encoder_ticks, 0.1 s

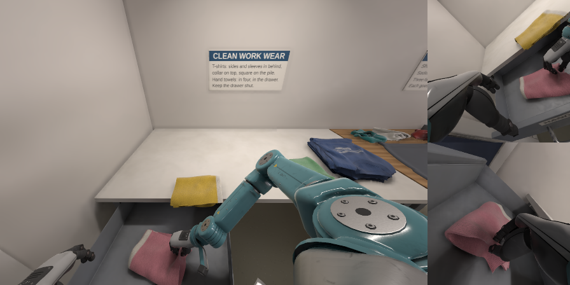R joints 69 49 -114 111 -7 -40 88, 426 -161 708, 11 6 -99, 86 49 13, 3, tips 18 37 124, 22 55 125, 4 54 124. L joints 81 43 -89 127 37 -66 61, 455 74 902, 7 -4 -100, -85 52 -9, 88, tips 15 5 125, 21 -98 125, 4 -98 126. Torso joints 275. Base. Head -45 30. Camera 145 -64 1355, 61 -61 -50, -71 -71 0
2832,2608,745,3309,1966,1597,3054,3,18,37,124,22,55,125,4,54,124,2968,2534,1039,3492,2469,1302,2744,88,15,5,125,21,-98,125,4,-98,126,275,0,0,2048,1537,2390

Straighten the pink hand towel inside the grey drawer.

2863,2580,719,3287,2050,1598,3019,0,20,72,106,19,31,113,4,44,119,2968,2534,1039,3492,2470,1302,2744,88,15,5,125,21,-98,125,4,-99,125,275,0,0,2048,1537,2391
